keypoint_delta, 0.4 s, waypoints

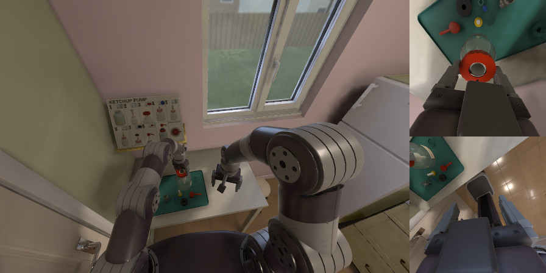R 92 582 304, -1 100 0, 97 1 -23, 94. L -153 799 519, -1 100 -1, -91 0 41, 77. Base. Camera 979, 0 68 73, 100 0 0

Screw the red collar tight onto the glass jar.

R500500500 L500505501509501496491501504 B500500500
